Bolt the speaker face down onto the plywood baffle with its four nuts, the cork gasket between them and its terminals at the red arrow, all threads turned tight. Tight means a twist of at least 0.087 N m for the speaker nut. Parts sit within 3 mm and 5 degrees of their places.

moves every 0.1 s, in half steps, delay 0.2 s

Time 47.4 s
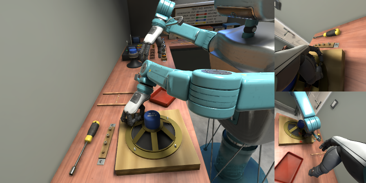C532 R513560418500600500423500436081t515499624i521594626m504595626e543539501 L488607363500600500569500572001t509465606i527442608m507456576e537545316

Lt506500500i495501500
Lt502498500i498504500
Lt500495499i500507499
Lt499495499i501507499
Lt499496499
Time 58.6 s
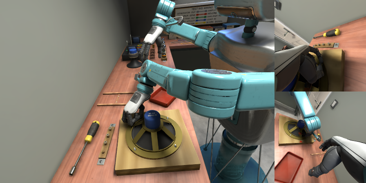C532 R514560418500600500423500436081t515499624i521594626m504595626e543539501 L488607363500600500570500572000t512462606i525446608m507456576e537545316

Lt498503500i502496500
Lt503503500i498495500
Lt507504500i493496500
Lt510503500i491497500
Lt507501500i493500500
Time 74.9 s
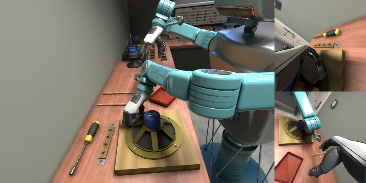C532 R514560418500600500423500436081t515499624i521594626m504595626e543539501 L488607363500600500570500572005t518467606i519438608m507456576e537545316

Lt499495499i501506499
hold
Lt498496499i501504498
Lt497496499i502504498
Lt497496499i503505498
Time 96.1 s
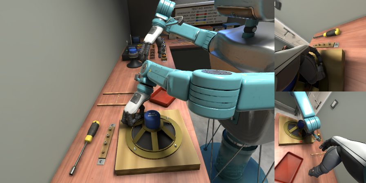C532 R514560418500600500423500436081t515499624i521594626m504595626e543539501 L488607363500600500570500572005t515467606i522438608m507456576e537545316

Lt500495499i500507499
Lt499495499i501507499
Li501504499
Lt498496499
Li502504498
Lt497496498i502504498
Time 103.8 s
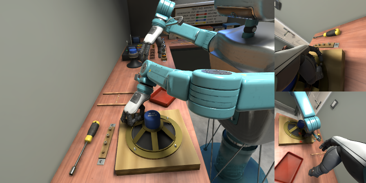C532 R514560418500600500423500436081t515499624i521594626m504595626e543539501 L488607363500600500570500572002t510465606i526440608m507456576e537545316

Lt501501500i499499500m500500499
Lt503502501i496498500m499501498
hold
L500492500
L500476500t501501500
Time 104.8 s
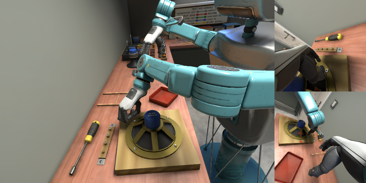C532 R514560418500600500423500436081t515499624i521594626m504595626e543539501 L484599359500600500573500568008t518469606i518437608m506457574e538542314

L415500436500530500500
L423516442500526500500
L441538456500522502500
L464552473500514502500
L483548489
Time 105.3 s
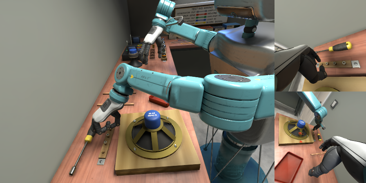C532 R514560418500600500423500436081t515499624i521594626m504595626e543539501 L464600344501600500587499549008t518469606i518436608m506457574e539544307

L496532498
L500516502
hold
hold
hold
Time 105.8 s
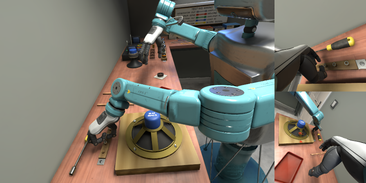C532 R514560418500600500423500436081t515499624i521594626m504595626e543539501 L460608342500600500589500545008t518469606i518436608m506457574e539550306

L500512502
L498524504e498504506
L498528504
L498522502
L500516500
hold
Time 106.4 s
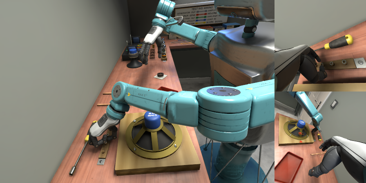C532 R513560418500600500423500436081t515499624i521594626m504595626e543538501 L460612343500600500589500545008t518469606i518436608m506457574e538551307

hold
hold
Lt500495500i500505500
hold
Li501505500
Li501505500
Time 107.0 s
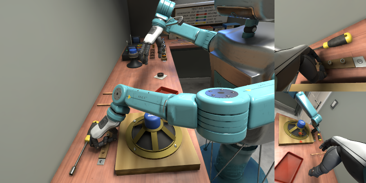C532 R514560418500600500423500436081t515499624i521594626m504595626e543539501 L460614343500600500589500545004t518467606i518439608m506457574e538552308

Li501505500
Lt500503499i500501499
Lt500500498i500502498m500500498
Li500501498m501500497
L500492500t500498500i500503499m501500497
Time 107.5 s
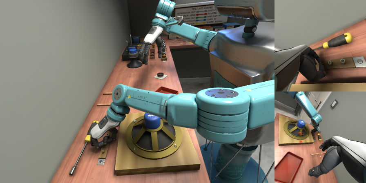C532 R514560418500600500423500436081t515499624i521594626m504595626e543539501 L460614343500600500589500545001t517466606i519443608m506457574e538552308

L500480500m500500497
L504462498m500500497
L508444495t501497499m500500497
L525436482i501503499
L548440466500502500500m500499498
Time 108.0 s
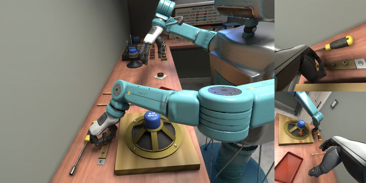C532 R513560418500600500423500436081t515499624i521594626m504595626e543539501 L460608342500600500589500545000t517466606i519444608m506457569e539550307

L570460451t500497499e544468422
L582480442500504498500e556478414
L588496439e562486415
L590502439500502498500
L592502443
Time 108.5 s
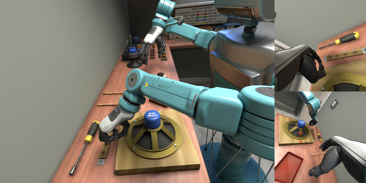C532 R513560418500600500423500436081t515499624i521594626m504595626e543539501 L476598331499600500590501543000t518465606i519444608m507456566e548543291

L594502449500502498500
L599502462500504498500
L603500478e570502449
L602500500500502498500
L598502523500502498500
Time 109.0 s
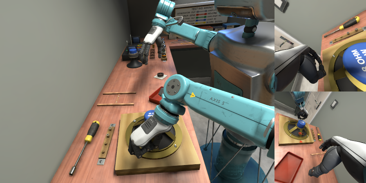C532 R514560418500600500423500436081t515499624i521594626m504595626e543539501 L501598319499600500591501541000t517465606i519444608m507456566e566543272

R500502500 L581508540500504498500
L560514548
L539520541
L520524523e481500511
L509522509e490500505
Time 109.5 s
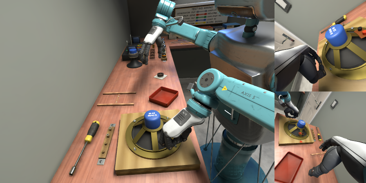C532 R514560418500600500423500436081t515499624i521594626m504595626e543538501 L521599327499600500592501539000t517465606i519444608m507456566e573543268

hold
hold
hold
hold
L498504500500498500500
L498506500500494500500
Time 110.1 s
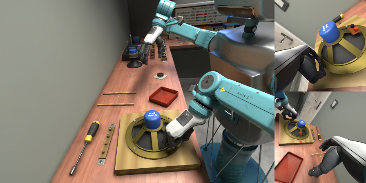C532 R514560418500600500423500436081t515499624i521594626m504595626e543538501 L523603329500600500592500539000t517465606i519444608m507456566e570544270

L498508502500490500500
L498508502500488500500
L498508502500488500500
L500508502500492500500
L500510502500496500500
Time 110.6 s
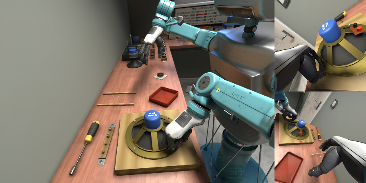C532 R514560418500600500423500436081t515499624i521594626m504595626e543539501 L523604329500600500589500546000t517465606i519444608m507456566e567544271

L500510500
L500510500
L500508500
L500506500
hold
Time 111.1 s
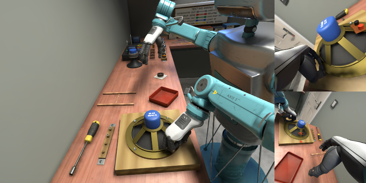C532 R514560418500600500423500436081t515499624i521594626m504595626e543539501 L523607329500600500588500548000t517465606i519444608m507456566e566545272

hold
Lt501498499i500502499
Lt500499500i500501500
Lt500501500i500499500
Lt500501500i500498500
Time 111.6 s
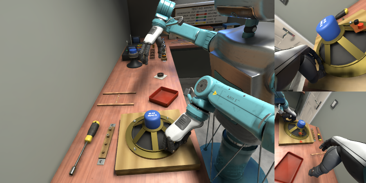C532 R514560418500600500423500436081t515499624i521594626m504595626e543539501 L523607329500600500588500548000t518466606i519444608m507456566e565545272

Lt500502500i500498500
Lt500503500i500497500
Li500497500
Lt500501499
L500500500500498500500t500499500
L500500500500488500500i500499501
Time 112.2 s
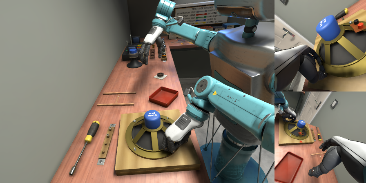C532 R514560418500600500423500436081t515499624i521594626m504595626e543539501 L523607329500600500588500548006t518469606i519441607m507456566e565545272

L500500502500478500500
L500498502500474500500
L502498502500472500500
L502498500500472500500m500500501e478492522
L502498502500476500500i499499500m500501504
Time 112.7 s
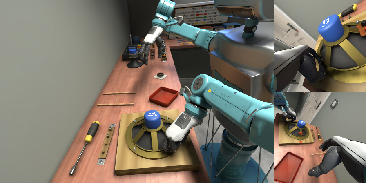C532 R514560418500600500423500436081t515499624i521594626m504595626e543539501 L523607329500600500579500561005t518468606i519440608m507456566e562545275

L500498500500484500500m500501505
Lm500500505
Lm500500504
hold
hold
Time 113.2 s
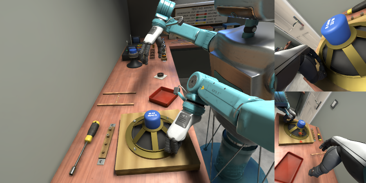C532 R514560418500600500423500436081t515499624i521594626m504595626e543539501 L523607329500600500569500572005t518468606i518439608m507457572e558544278

Lt500495500i500506500
hold
Li501506500
Lt500501499i500502498
Lt501499498i501503497m500500498
Lm500500497
Lm500500497
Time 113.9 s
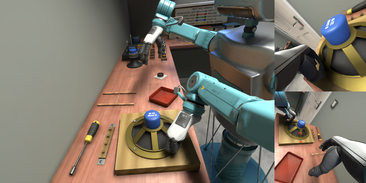C532 R514560418500600500423500436081t515499624i521594626m504595626e543539501 L523607329500600500569500572001t517466606i518443608m507457574e558544278

Li500503499m500500497
Lm500500497
Lm500500497
hold
Lt500498500m500499498
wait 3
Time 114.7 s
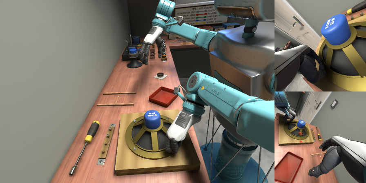C532 R514560418500600500423500436081t515499624i521594626m504595626e543539501 L523607329500600500569500572001t518465606i518443608m507456567e558544278

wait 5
Lt500499499i500500499m500500501
Lt500502500i500496500m500500502
Li500495500m500500503
Lt501502500m500500503
Lm500500503
Lt501501500
Lt501500500i500501500m500500502
Lt501499500i500503500
Lt500496499i500506499
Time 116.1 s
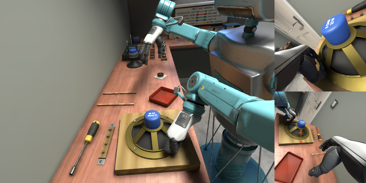C532 R514560418500600500423500436081t515499624i521594626m504595626e543539501 L523607329500600500569500572005t519467606i518438608m507456571e558544278

Lt500494499i501508499m500500501
Lt499495499
Lt499496499
Lt498496499i501504498
L500502500t497496499i502504498
Lt497496499i503505498
Lt497496499m500500501
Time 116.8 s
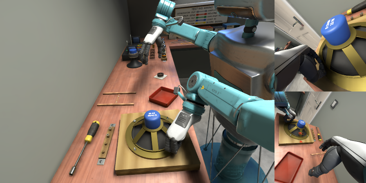C532 R514560418500600500423500436081t515499624i521594626m504595626e543539501 L523607330500600500569500572000t518464606i519443609m507456573e558544278

Lt497495499i502505498
Li501505498
Lt499495498i501505498
Lt497500500i502500500
Lt496503500i504497500
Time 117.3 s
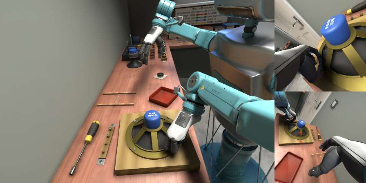C532 R514560418500600500423500436081t515499624i521594626m504595626e543539501 L523607329500600500569500572000t513462606i524445608m507456574e558544278

Lt496503500
Lt500503500i500496500
Lt505503500i496495501
Lt509503500i492495501
Lt509502500i492497500
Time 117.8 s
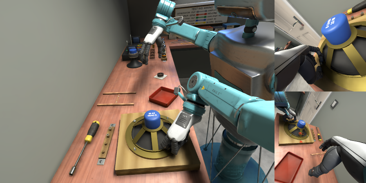C532 R514560417500600500423500436081t515499624i521594626m504595626e543539501 L523607329500600500569500572000t508465606i527444607m507456574e558544278

Lt506500500i495500500
Lt503498499i499504499
Lt501495499i501507499
Lt499495499i501507498
hold
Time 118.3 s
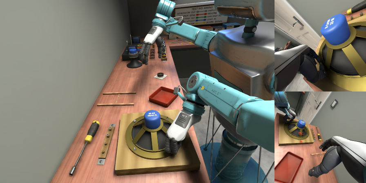C532 R514560418500600500423500436081t515499624i521594626m504595626e543539501 L523607329500600500569500572003t519467606i518440608m507456574e558544278

Lt498497499
Lt498497499i502504499
Lt497496499i503504499
Lt497496499
Lt497495499i503505498
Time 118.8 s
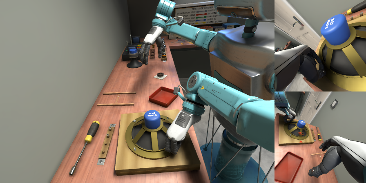C532 R514560418500600500423500436081t515499624i521594626m504595626e543539501 L523607330500600500569500572000t517464606i519443608m507456574e558544278

Lt498495499
Lt498495499i501505498
Lt497500500i501501500
Lt496502500i503498500
Lt496503500i504497500
